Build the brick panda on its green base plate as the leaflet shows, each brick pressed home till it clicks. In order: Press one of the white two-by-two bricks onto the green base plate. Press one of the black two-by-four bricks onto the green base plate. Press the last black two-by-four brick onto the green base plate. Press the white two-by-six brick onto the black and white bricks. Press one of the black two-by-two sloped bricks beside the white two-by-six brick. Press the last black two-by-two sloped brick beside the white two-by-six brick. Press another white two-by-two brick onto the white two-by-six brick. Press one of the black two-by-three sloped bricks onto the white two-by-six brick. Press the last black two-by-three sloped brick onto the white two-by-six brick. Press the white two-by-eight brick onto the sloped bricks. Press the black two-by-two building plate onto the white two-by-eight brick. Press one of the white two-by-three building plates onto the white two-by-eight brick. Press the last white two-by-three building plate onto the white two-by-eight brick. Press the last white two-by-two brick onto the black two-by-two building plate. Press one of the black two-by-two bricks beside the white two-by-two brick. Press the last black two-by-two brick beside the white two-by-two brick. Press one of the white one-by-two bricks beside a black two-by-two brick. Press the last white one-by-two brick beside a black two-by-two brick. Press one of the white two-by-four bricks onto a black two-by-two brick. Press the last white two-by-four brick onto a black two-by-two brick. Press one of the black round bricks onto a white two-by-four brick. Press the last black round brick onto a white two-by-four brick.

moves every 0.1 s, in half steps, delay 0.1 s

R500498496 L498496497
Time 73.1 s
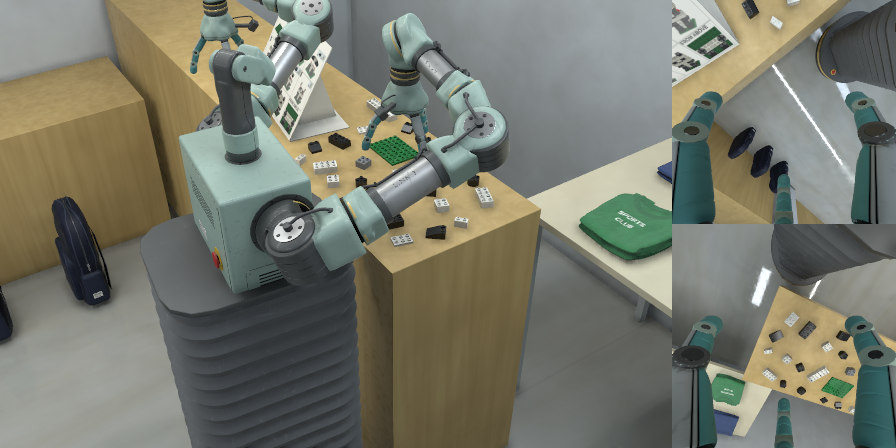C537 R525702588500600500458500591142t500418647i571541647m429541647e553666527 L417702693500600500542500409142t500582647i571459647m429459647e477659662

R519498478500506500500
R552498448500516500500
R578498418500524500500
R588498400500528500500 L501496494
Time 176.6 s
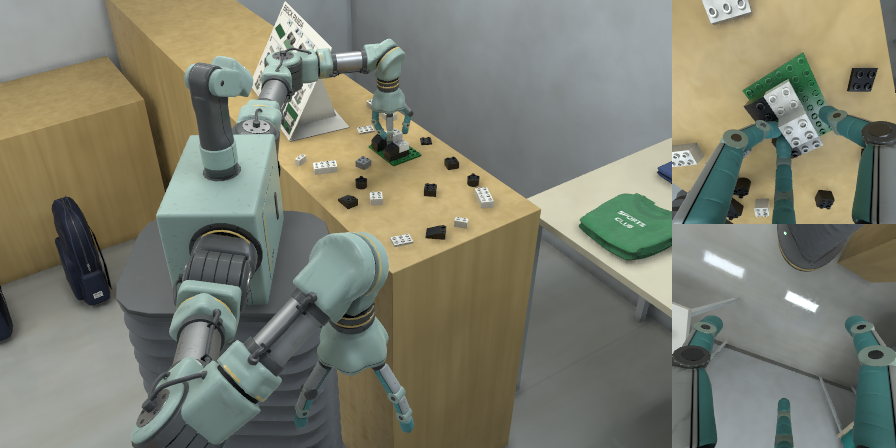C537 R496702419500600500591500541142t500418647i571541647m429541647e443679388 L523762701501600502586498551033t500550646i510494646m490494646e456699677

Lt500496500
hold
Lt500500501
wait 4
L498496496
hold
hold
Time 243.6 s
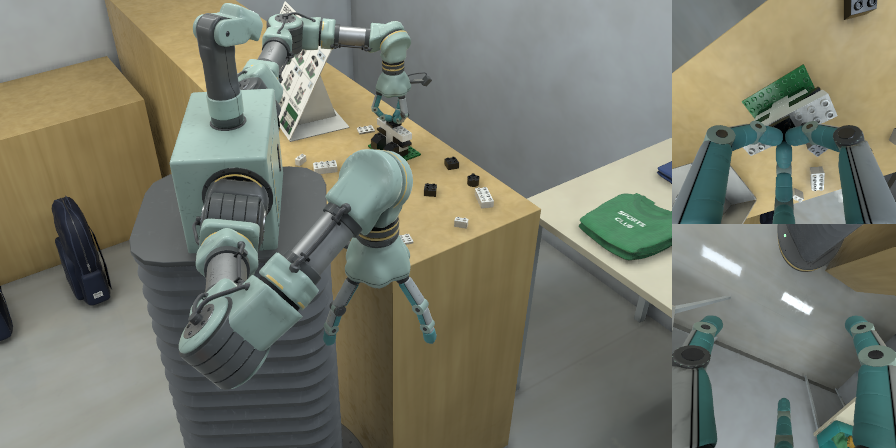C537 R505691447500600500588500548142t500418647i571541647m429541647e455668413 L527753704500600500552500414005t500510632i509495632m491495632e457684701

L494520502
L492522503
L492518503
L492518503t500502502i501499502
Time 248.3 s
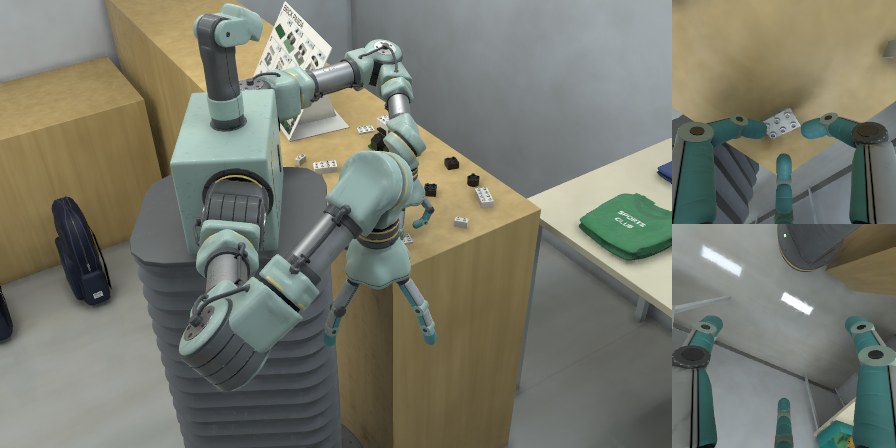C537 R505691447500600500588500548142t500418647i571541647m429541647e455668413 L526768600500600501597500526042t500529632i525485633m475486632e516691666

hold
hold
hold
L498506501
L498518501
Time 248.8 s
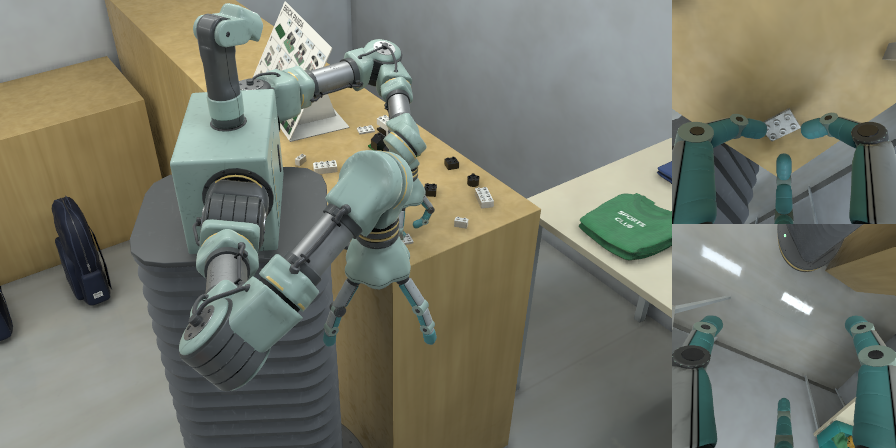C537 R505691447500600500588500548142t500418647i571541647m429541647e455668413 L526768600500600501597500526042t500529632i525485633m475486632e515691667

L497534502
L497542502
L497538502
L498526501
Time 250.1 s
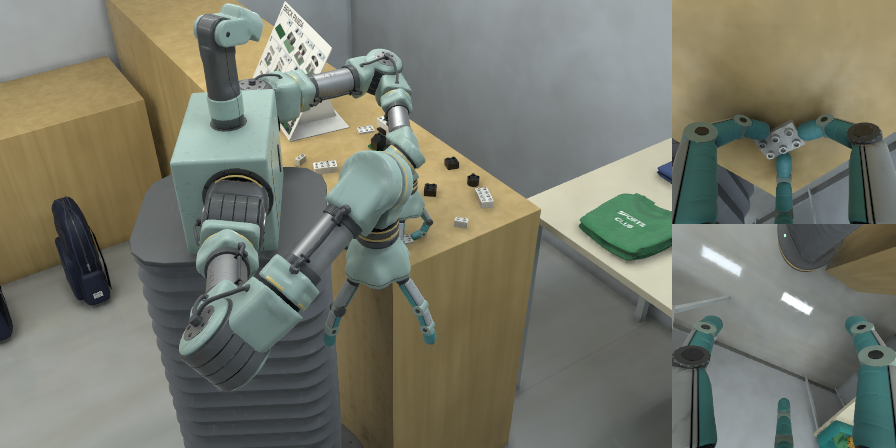C537 R505691447500600500588500548142t500418647i571541647m429541647e455668413 L526776600500600500597500526034t500524633i522488633m478487633e515697666

Lt500498498i493503496m506504496
Lt500495497i489506494m510506494
Lt500494496i488506493m512506493
Lt500494497
hold
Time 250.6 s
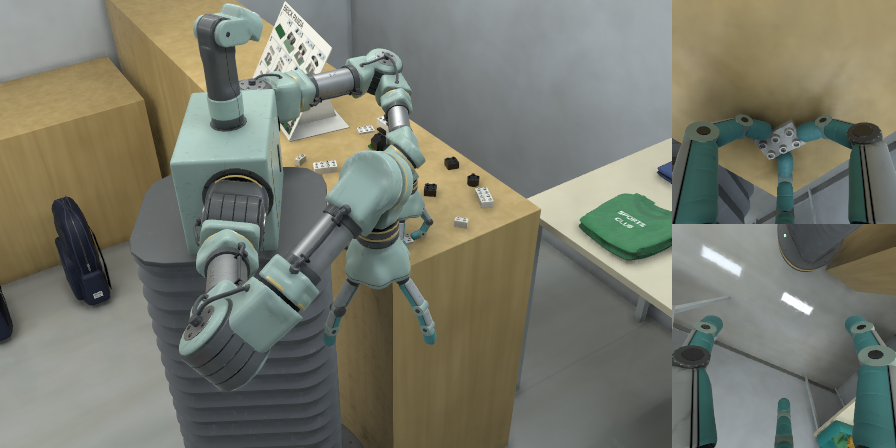C537 R505691447500600500588500548142t500418647i571541647m429541647e455668413 L526776600500600500597500526033t500523631i522489633m477489632e515697666

Lm512504494
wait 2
L498468514500506500500t500496498i489504494m511503494
L499440530500514500500t500498499i491503496m509502496
L504428566500526500500i491502495
L504440598500536500500
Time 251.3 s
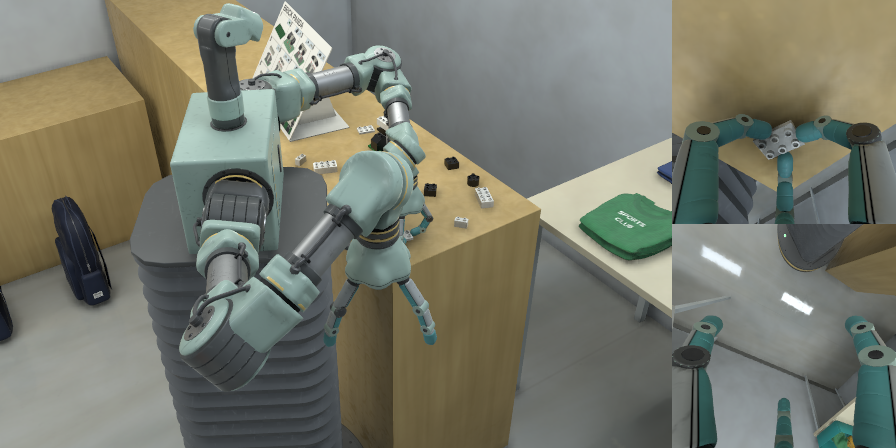C537 R505691447500600500588500548142t500418647i571541647m429541647e455668413 L526773602500600500597500523032t500523631i522489633m478489632e514694668

L505456623500546500500
L504466632500550500500t500498499i490502495m510502495
L507470636500552500500t500497499i489503495m512502495
L508472635500552500500i488503494m513503494e402468563
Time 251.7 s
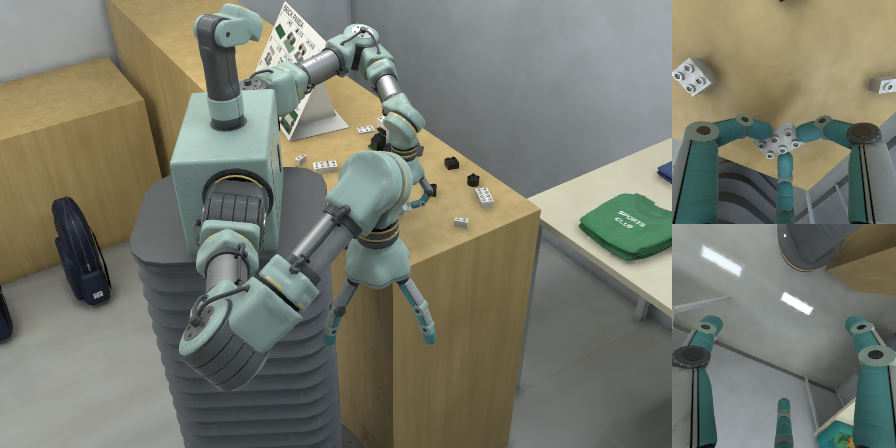C537 R505691447500600500588500548142t500418647i571541647m429541647e455668413 L527764620500600500600500499032t500523631i522489632m478489632e501685682

L507470633501552502500t500496498i487503493m513503493
L507470633501552502500
L506470631502554499500
L507470633502554499500
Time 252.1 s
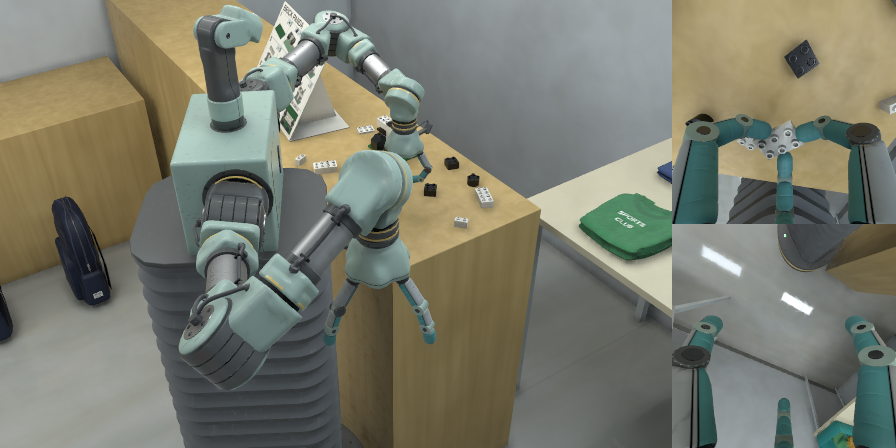C537 R505691447500600500588500548142t500418647i571541647m429541647e455668413 L529759645500600500594500466032t500522631i522489633m478488632e479680694

L506472634502554499500m514503493
L506470634503552500500i486503493
L507472633501552502500
L507472629503552500500t500497499e461498511
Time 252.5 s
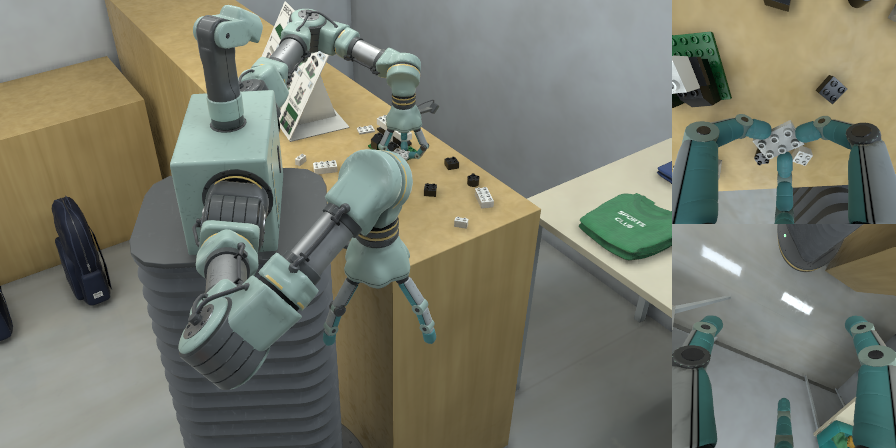C537 R505691447500600500588500548142t500418647i571541647m429541647e455668413 L530755665500600500581500442032t500522631i522489633m478488632e469681698

L506476621502550499500
L505480610502544499500
L503494586500534500500i486503492
L501508563501524502500
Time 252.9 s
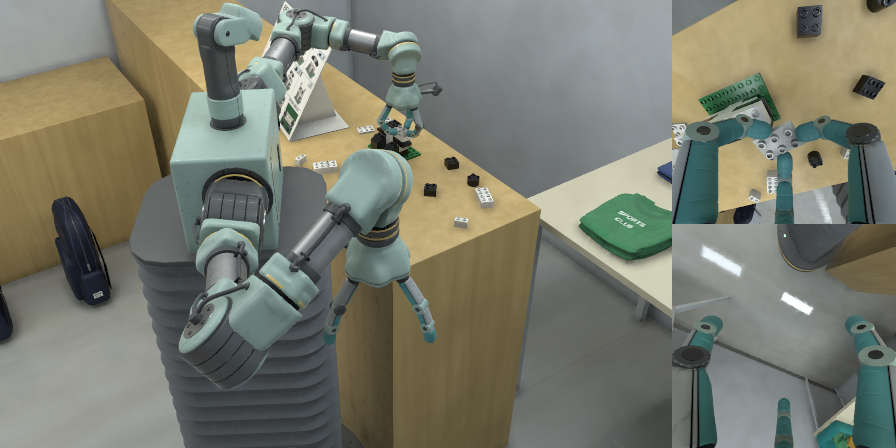C537 R505691447500600500588500548142t500418647i571541647m429541647e455668413 L532751686500600500561500421032t500522631i522489633m478488632e463681700

L500510534503514500500
hold
L498498501502502499500
hold
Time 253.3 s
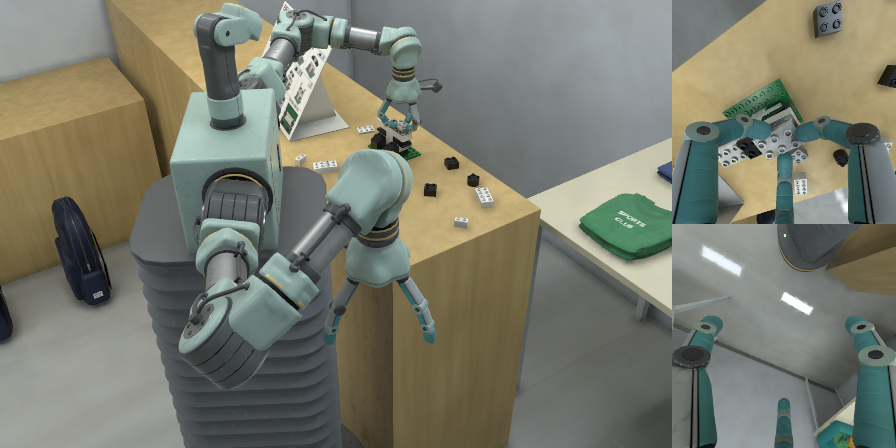C537 R505691447500600500588500548142t500418647i571541647m429541647e455668413 L533752695500600500552500415032t500522631i522489633m478488632e463682700

Li485502492m514503492
Lt500498499
Lm514503493
Li486502493
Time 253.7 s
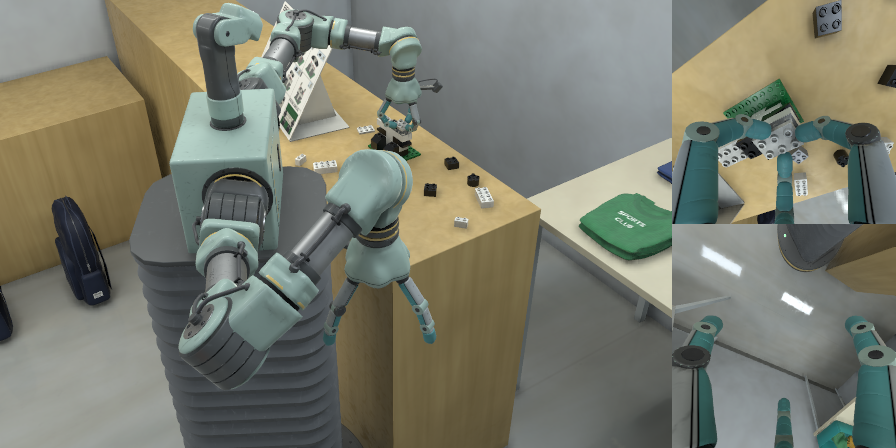C537 R505691447500600500588500548142t500418647i571541647m429541647e455668413 L532752695500600500552500415032t500522631i522489633m478488632e463682700

L499498498
Li485502492
Lm514503492
hold
Lt500499499
hold
L498498497
L499498496m514502492
L499502496497500500500t500499500
L499506498
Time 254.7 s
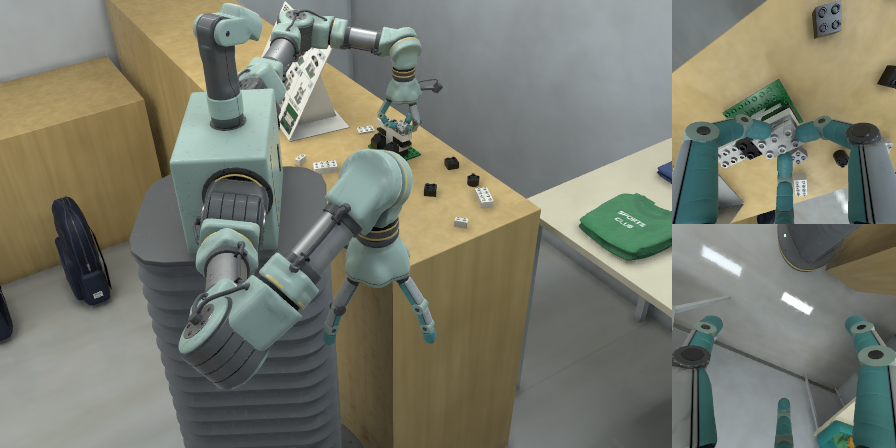C537 R505691447500600500588500548142t500418647i571541647m429541647e455668413 L533752694500600500552500415032t500522631i522489633m478488632e463682700

L497508500
L496508501
L496506501i485501492
L497506500
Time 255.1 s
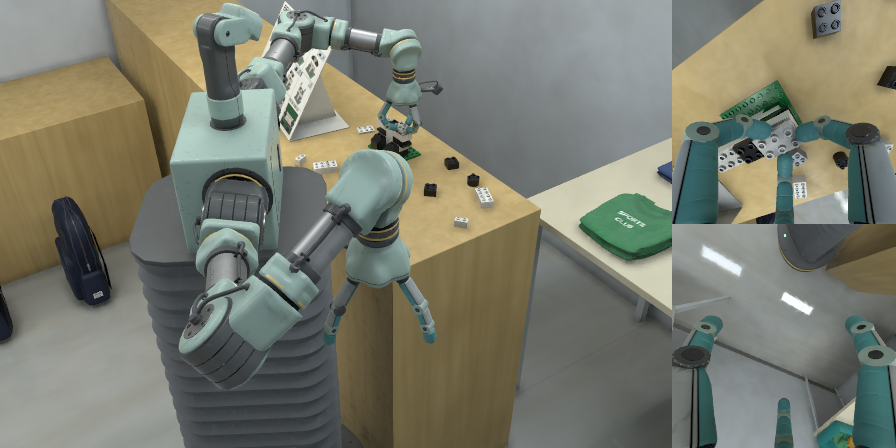C537 R505691447500600500588500548142t500418647i571541647m429541647e455668413 L533754694500600499552499415032t500522632i522489633m478488632e463682700

L497504500
hold
Lt500501501i487501494m513501494
Lt500499500i486502493m514502493
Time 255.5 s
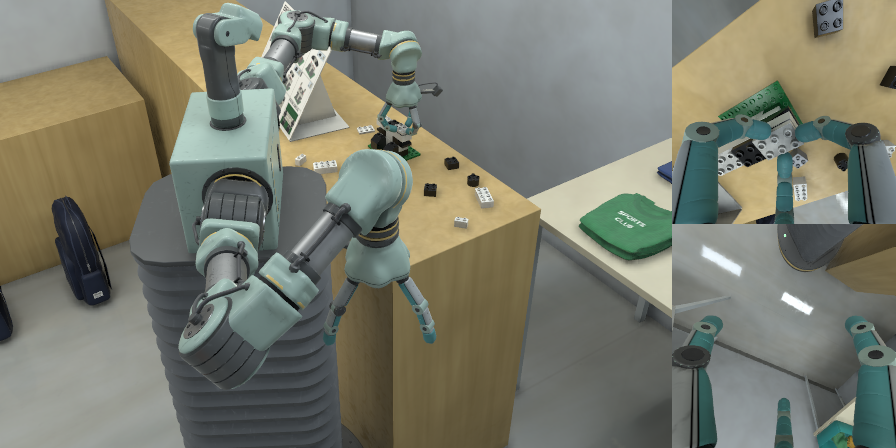C537 R505691447500600500588500548142t500418647i571541647m429541647e455668413 L533755694500600499552499414032t500522632i522489633m478488632e463682700

Lm515502493
Lm515502492
Lt500499500i492501497m508501497
Lt500501500i499500500m500501500
Lt500502500i501499500m499499500
Lt500503500i503498500m497498500
Lt500504500i503498500m496498500
hold
Lt500503500m500499500
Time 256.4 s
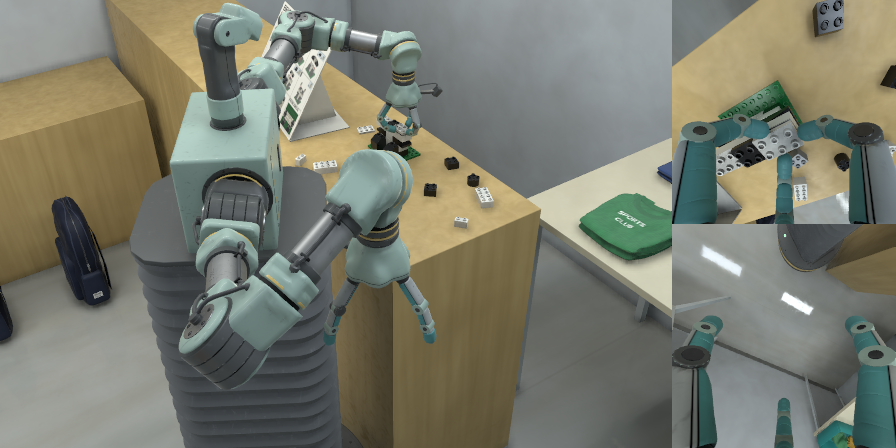C537 R505691447500600500588500548142t500418647i571541647m429541647e455668413 L533755694500600499552499415038t500525632i524487633m475487632e463682700

Lt500502501i501499500
Lt500502501i500499500
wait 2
L499480498
L497464500
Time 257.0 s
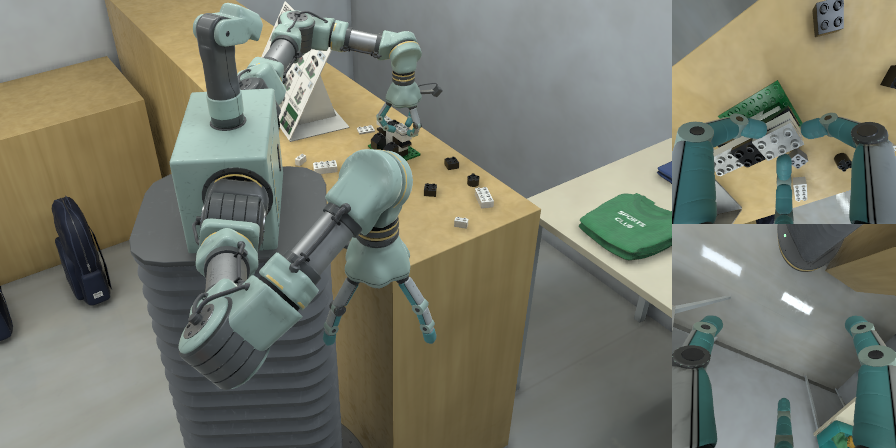C537 R505691447500600500588500548142t500418647i571541647m429541647e455668413 L533755694500600499552499415042t500529633i525486633m475486632e463682700

L499464498
hold
L497492500
hold
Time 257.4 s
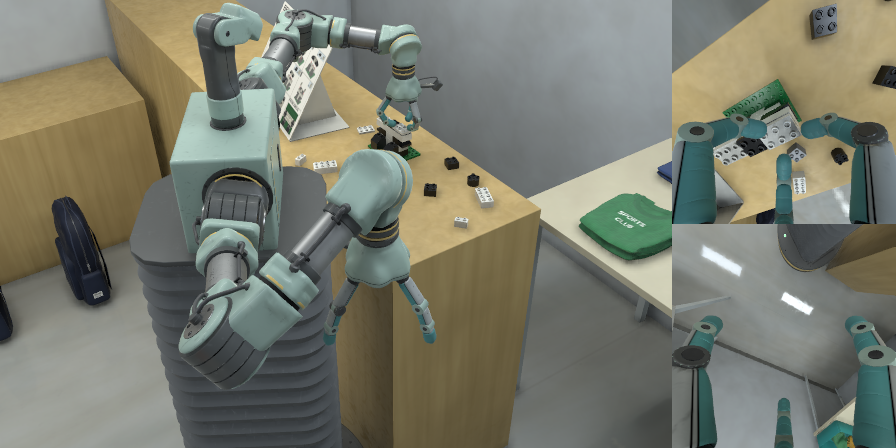C537 R505691447500600500588500548142t500418647i571541647m429541647e455668413 L533751694500600499552499415042t500529633i525486633m475486632e463682700

hold
Lt500495500i496502500m503502500
Lt500487500i489506500m510506500
Li489506500m510506500
Lt500490500i489506499m510506500
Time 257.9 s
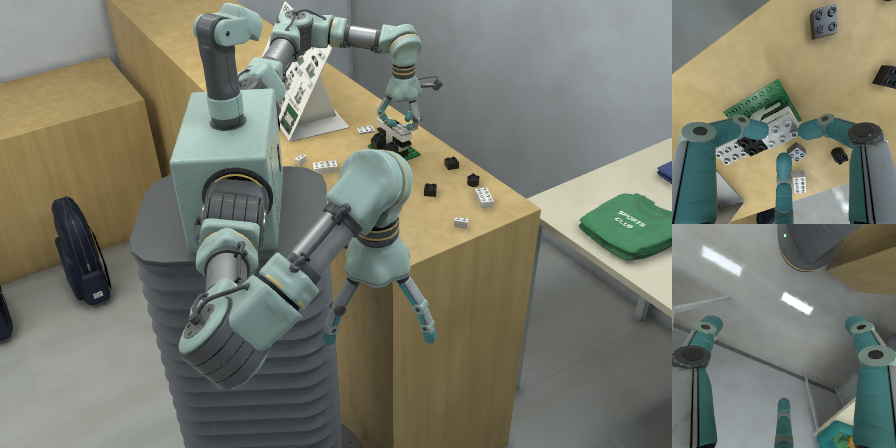C537 R505691447500600500588500548142t500418647i571541647m429541647e455668413 L533750694500600499552499415033t500523633i521488633m478488632e463682700

Lt500493500i495503499m504502500
Lt500499500i495503500m504502500
Lt500498500m504502500
Lt500499498i497502498m503502498
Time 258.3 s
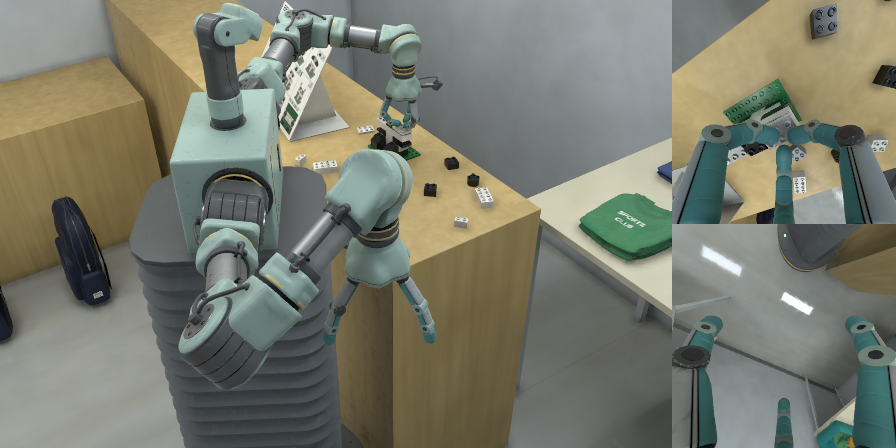C537 R505691447500600500588500548142t500418647i571541647m429541647e455668413 L533750694500600499552499415012t500513633i512493633m487492633e463682700

Lt500494496i492505494m508505494
Lt500499499i497502498m502501498
Lt500497498i495503497m505503497
Lt500503502i503498503m497498503
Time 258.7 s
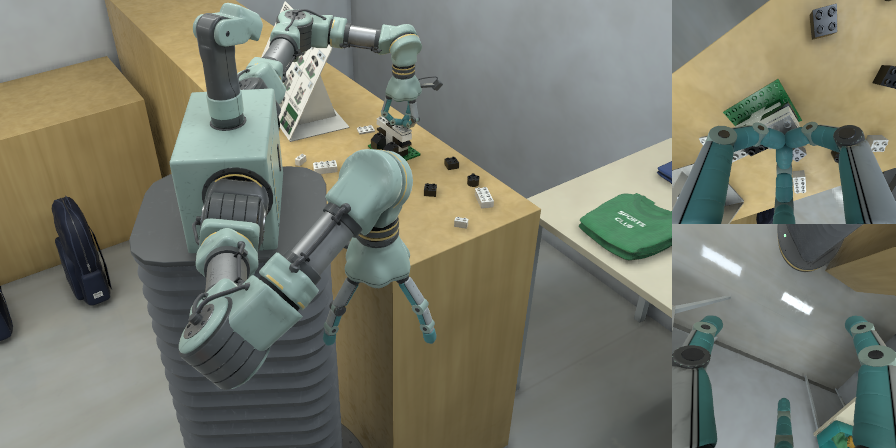C537 R505691447500600500588500548142t500418647i571541647m429541647e455668413 L533750694500600499552499415003t500511631i507496631m491495631e463682700

L497498500t500499500i499500500m501500500
L494500505502500499500t500501502i503498502m498499502
L490502510503500500500m499499502
L490504510
L494508505
L494516502
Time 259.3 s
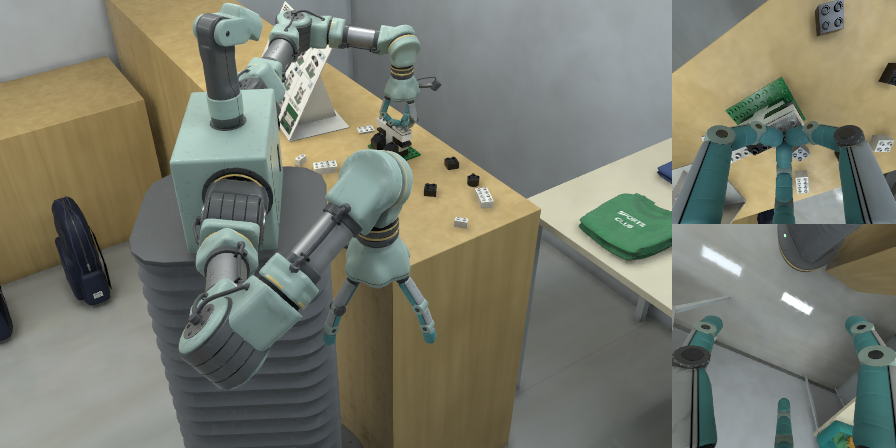C537 R505691447500600500588500548142t500418647i571541647m429541647e455668413 L532751696500600500552500415006t500511632i509495632m490495633e462682700

L494524502
L494524502500500503500
L492526503
L492528503i501499502
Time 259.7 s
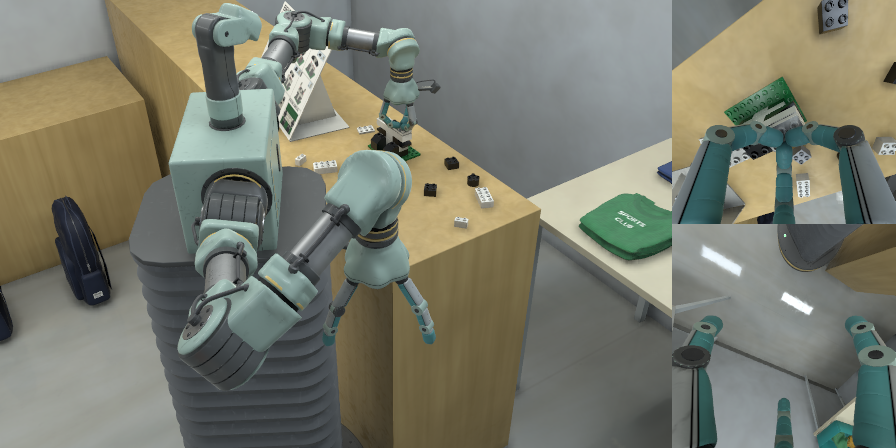C537 R505691447500600500588500548142t500418647i571541647m429541647e455668413 L531753696500600500552500415005t500511632i509495630m491495631e462683700

L492526503i501499503
L491524504i501499501m501500501
L492520503t500497499i498501500m503502500
L496506501498500501500t500495497i495503498m506503498
L499488498500500500500t500494497i493504497m507504497
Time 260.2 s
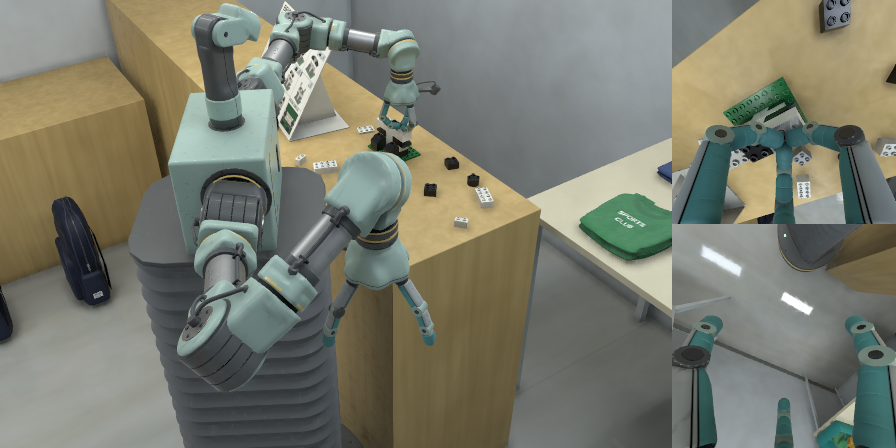C537 R505691446500600501588500548142t500418647i571541647m429541647e455668413 L531754696500600500552500415004t500511631i508495629m492495629e463683700

L499482498
L499478498i495503498m505502498
L496482498t500503502i503498503m497497503
hold
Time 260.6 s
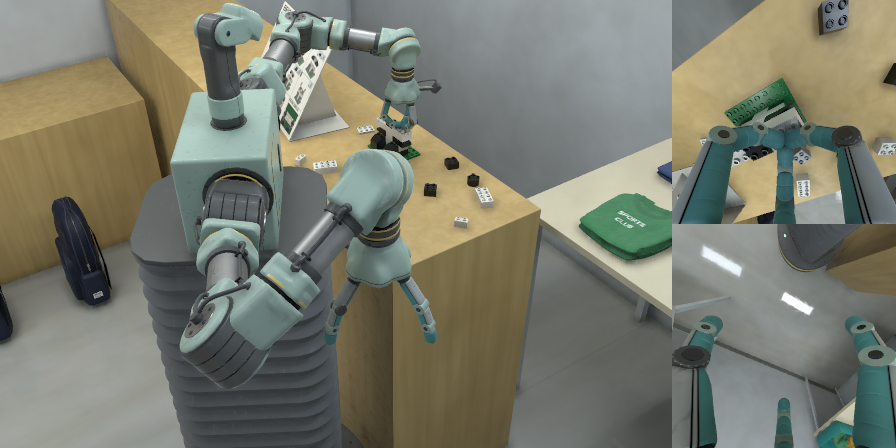C537 R506691447500600500588500548142t500418647i571541647m429541647e455668413 L532753696500600500552500415000t500508631i507496630m493498630e462683700

hold
hold
hold
hold
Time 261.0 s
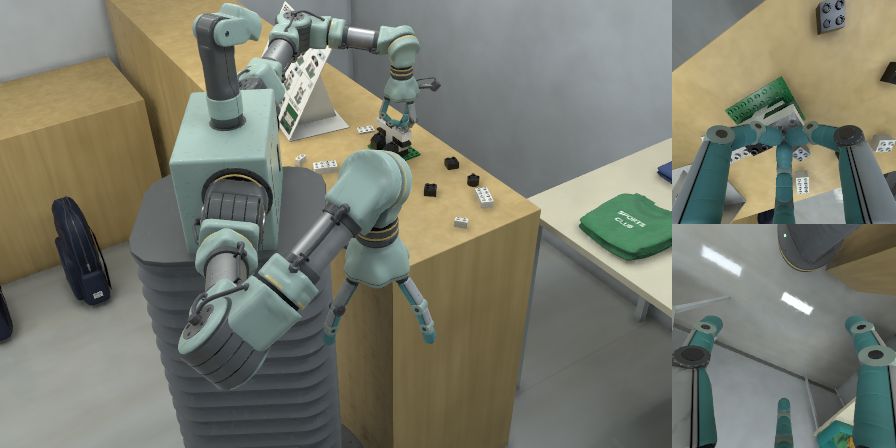C537 R505691447500600500588500548142t500418647i571541647m429541647e455668413 L531752696500600500552500415006t500511633i510495633m490495632e462682700

hold
L499498498
hold
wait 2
L488476518499484498500t500504500i504498500m497498500
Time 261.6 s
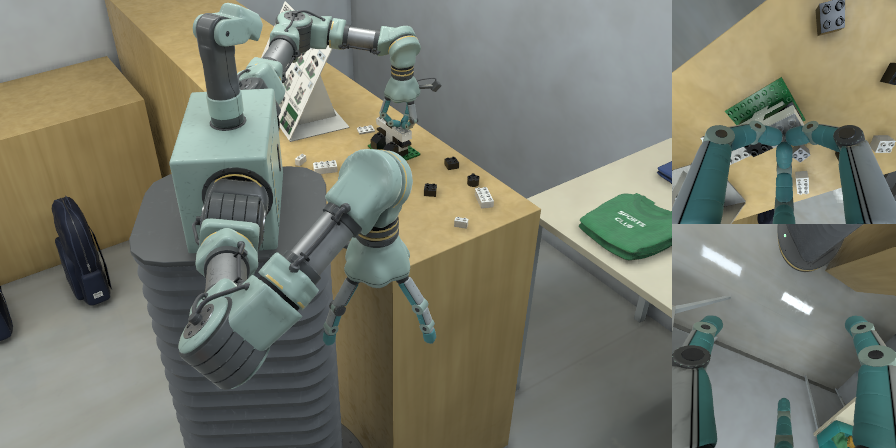C537 R505691447500600500588500548142t500418647i571541647m429541647e455668413 L532752696500600500552500415006t500511633i510494633m490495632e462682700

L475456540499468498500t500513500i511494500m489493500
L456452572499448498500t500517501i515491500m485491500
L442468594500436500500i512493500
L434486610501430502500
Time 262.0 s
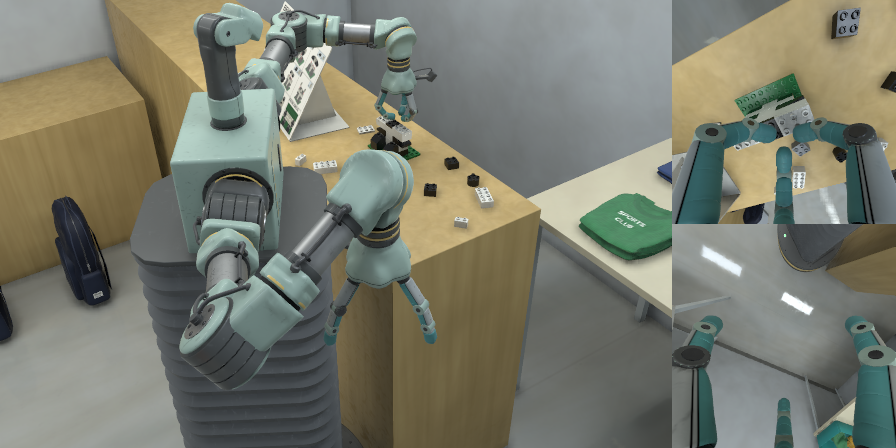C537 R505691447500600500588500548142t500418647i571541647m429541647e455668413 L529747701500600500564499423027t500523633i518490633m482490632e458683701

L433496615501426502500t500502499
L433500615501426502500
L435508611500424500500
L441534597500426500500
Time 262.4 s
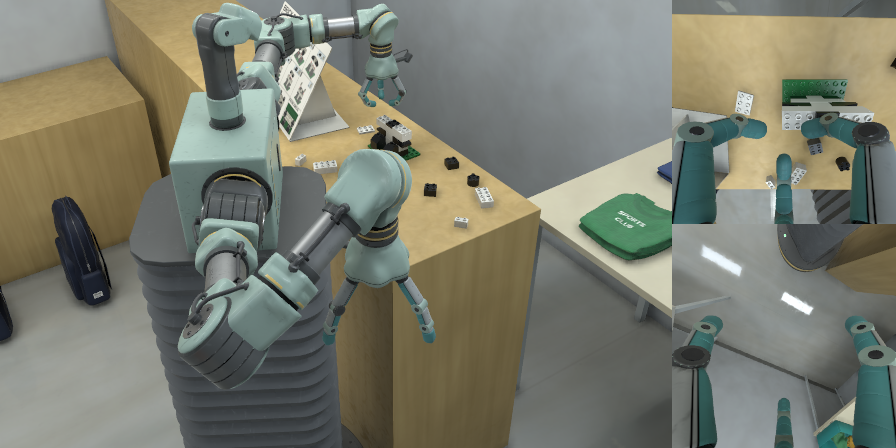C537 R505691447500600500588500548142t500418647i571541647m429541647e455668413 L518745720500600499590500457042t500529633i525486633m475486633e450687702

L452564577500428500500
L468590548501432502500
L483596525503440500500
L495584506503452500500
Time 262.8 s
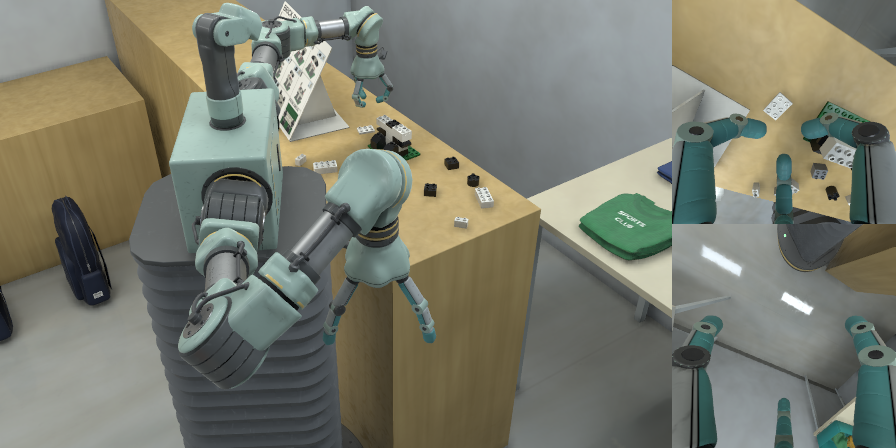C537 R505691447500600500588500548142t500418647i571541647m429541647e455668413 L509757736500600499600500503042t500529633i525485633m475485633e449689702

L497564500502466499500
L499536498502480499500
hold
L498502497
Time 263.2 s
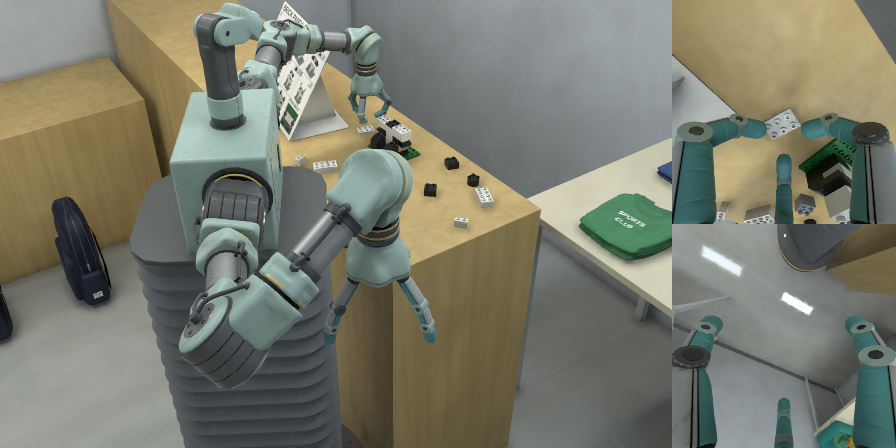C537 R505691447500600500588500548142t500418647i571541647m429541647e455668413 L509767736500600500597501522042t500529633i525485633m475485633e451689702

hold
hold
L498506497
L499516496
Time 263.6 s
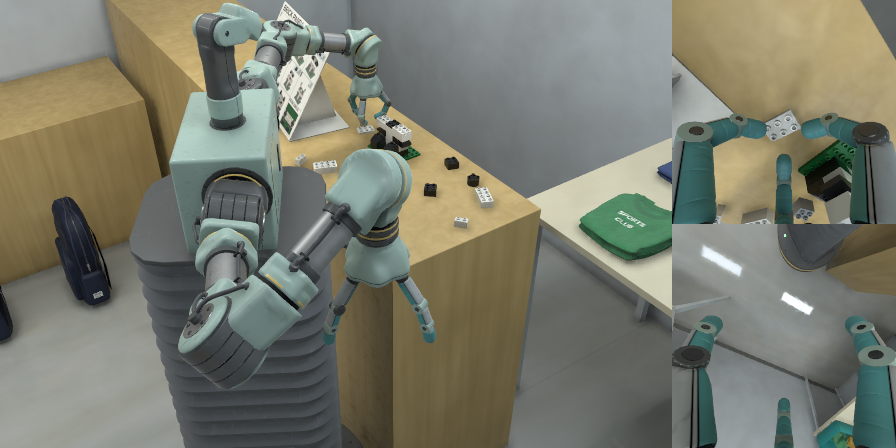C537 R505691447500600500588500548142t500418647i571541647m429541647e455668413 L509768736500600500597500523042t500529633i525485633m475485633e451689702

L499532496
L498540497
L499536498
L497524500
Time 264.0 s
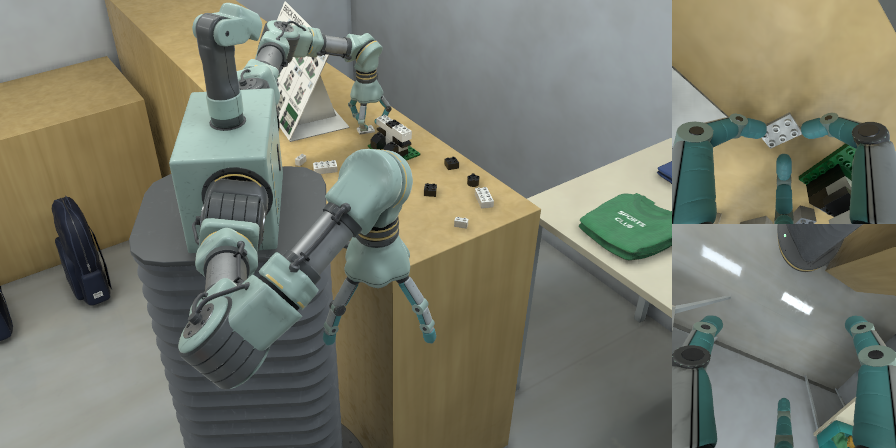C537 R505691447500600500588500548142t500418647i571541647m429541647e455668413 L509773735500600500597500523042t500529633i525485633m475485633e452689702

hold
hold
hold
hold
hold
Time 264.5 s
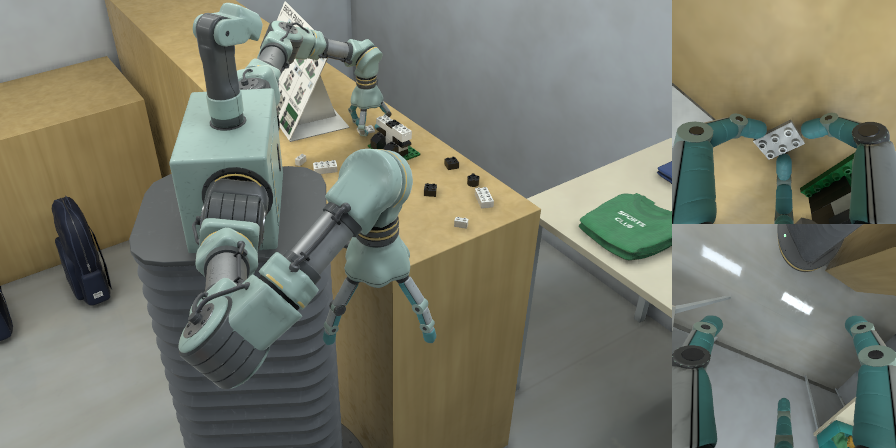C537 R505691447500600500588500548142t500418647i571541647m429541647e455668413 L509776736500600500597500523042t500529633i525485633m475485633e454690701

Lt500493500i496502500m504502500
hold
Li496502500m504502500
Lt500497500i496503500m504503500
Lt500501499i498501499m502501499
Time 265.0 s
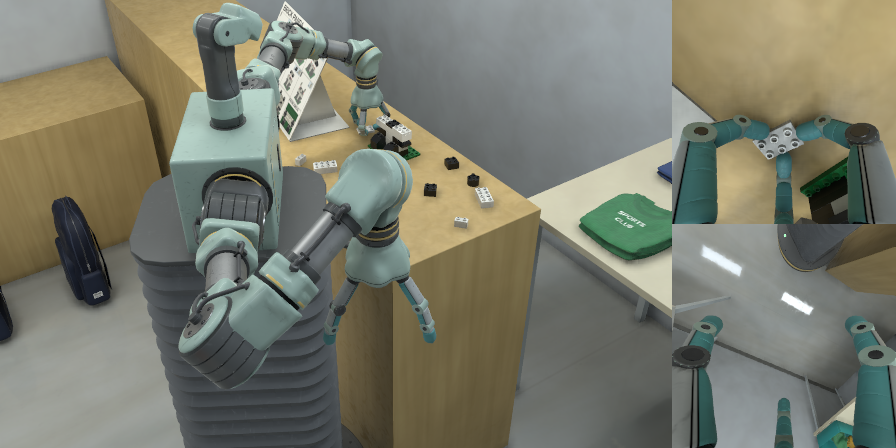C537 R505691447500600500588500548142t500418647i571541647m429541647e455668413 L509776736500600500597500523033t500523633i522487633m478487633e454690701

Lt500499498i494503497m506503497
Lt500498498i493503496m507503496
Lt500496498i492504495m508504495
Li491504495m509504495
Lt500495498i490505495m510505495
Li489504495m511504495
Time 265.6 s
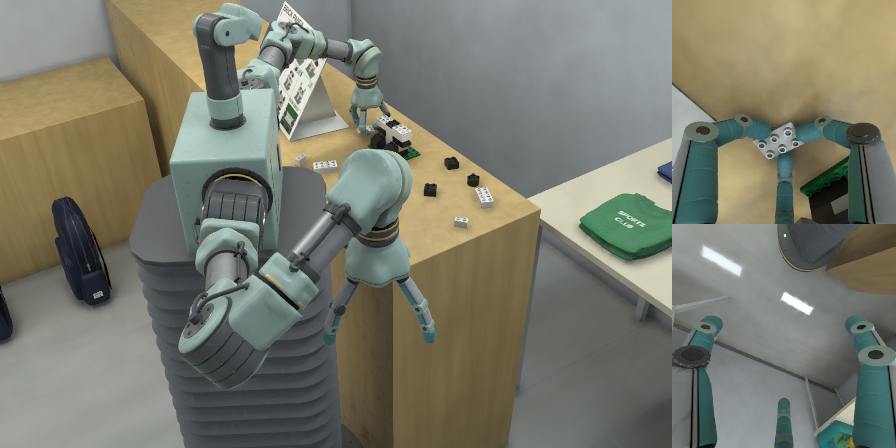C537 R505691447500600500588500548142t500418647i571541647m429541647e455668413 L509776736500600500597500523032t500522631i522489633m478489633e454690701

Lt500495498i488505494m512505494
L499484498499494498500t500494497
L499462498499482498500i487505493m513505493
L499438496500460500500
L498424494500436500500
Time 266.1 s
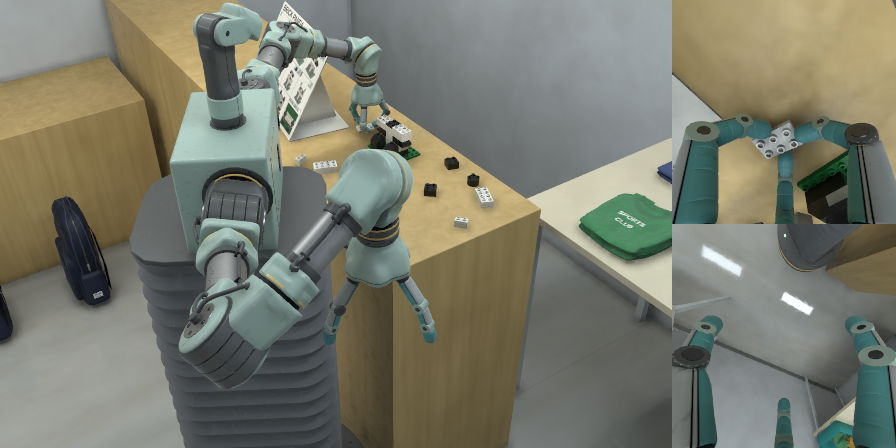C537 R505691447500600500588500548142t500418647i571541647m429541647e455668413 L509773736500600500596500529030t500521631i522489633m478489633e453689702

L501418492500418500500
L503416488500406500500t500497499i486504493m514504493
L509420479500402500500
L514424468500400500500m514503493
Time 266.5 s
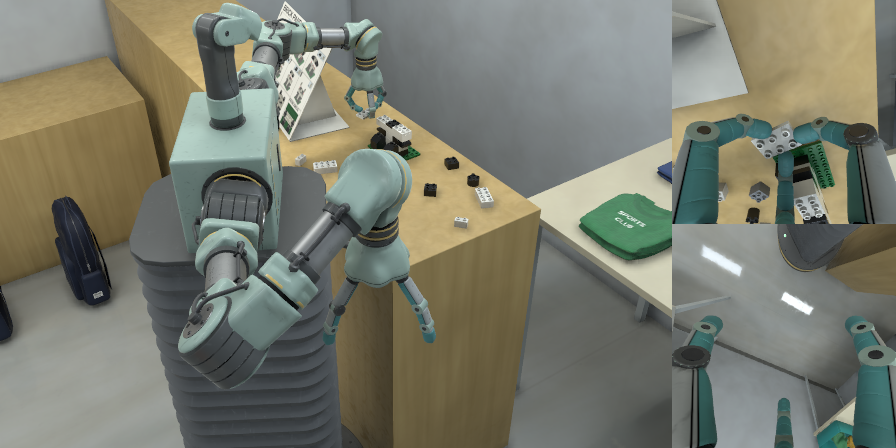C537 R505691447500600500588500548142t500418647i571541647m429541647e455668413 L510760734501600500572500570030t500520631i522490633m478490633e448689702

L522436455498400501500i486503492
L529452444498400501500m514503492
L531472438498400501500
L531488438500400500500
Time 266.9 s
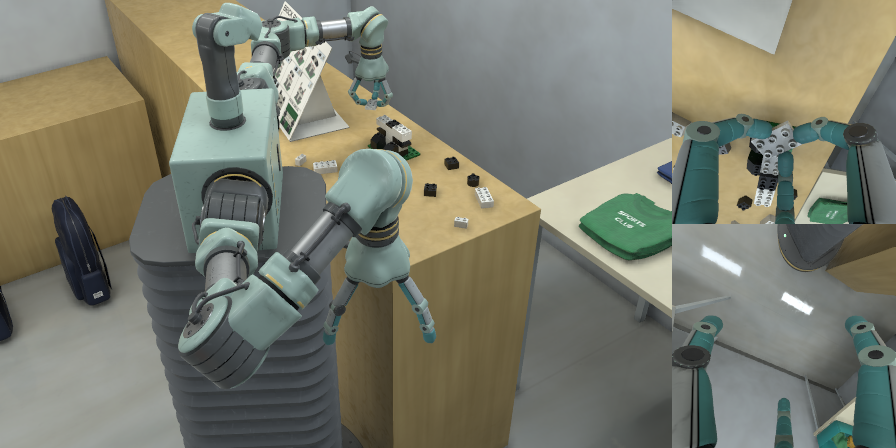C537 R505691447500600500588500548142t500418647i571541647m429541647e455668413 L514750727500600500521500598030t500520631i522490633m478490633e447688702

L527498441500404500500
L525502450499414498500i485503492m515503492
L518508460499428498500
L513512471499446498500i485502492m515502492
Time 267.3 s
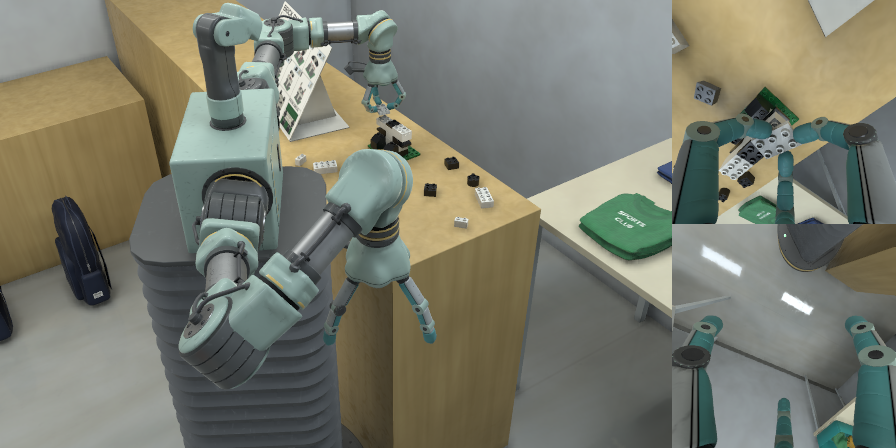C537 R505691447500600500588500548142t500418647i571541647m429541647e455668413 L519750717500600500467500594030t500520631i522490633m478490633e450687702

L507512483500466500500t500498499
L503508490
L499502496
hold
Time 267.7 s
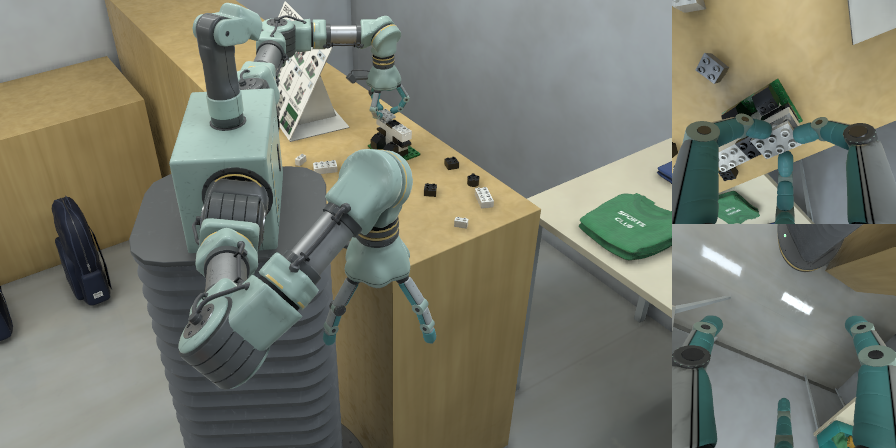C537 R505691447500600500588500548142t500418647i571541647m429541647e455668413 L521752714500600501449499586030t500520631i522489633m478489633e451687702

hold
hold
L495498504496498498500
L493500507493498497500t500499500
L493504507
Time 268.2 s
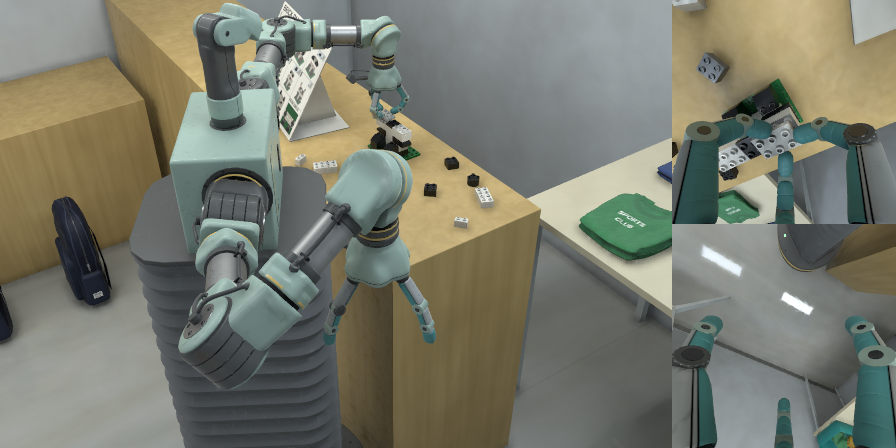C537 R505691447500600500588500548142t500418647i571541647m429541647e455668413 L520752715500600499449501586030t500520631i522490633m478489633e451687702

L494506502i485501492
L496506498
L498506497m515501492
L499506498
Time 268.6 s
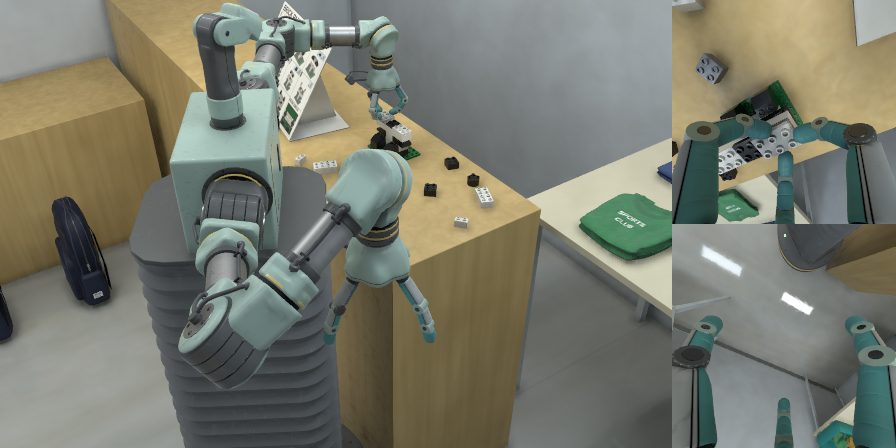C537 R505691447500600500588500548142t500418647i571541647m429541647e455668413 L520753715501600497448503586030t500520631i522489633m478490633e451687702

L499506498
hold
hold
Lt500501500
Lm516501492
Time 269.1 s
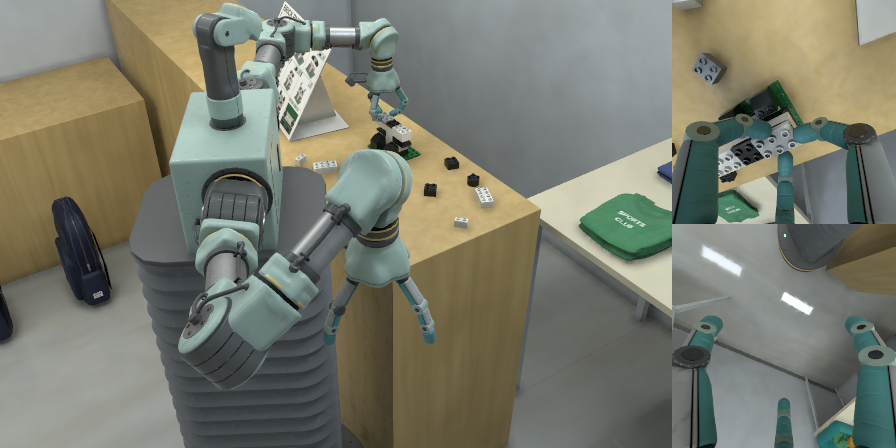C537 R505691447500600500588500548142t500418647i571541647m429541647e455668413 L520755715501600497448503586030t500520631i522490633m478490633e451688702

hold
Lt500496497i488505493m512505493
Lt500499498i491503495m509503495
Lt500505501i498499498m502499498
Lt500509502i502496500m497496500
Li503495500m497495500
Li504495501m496495501
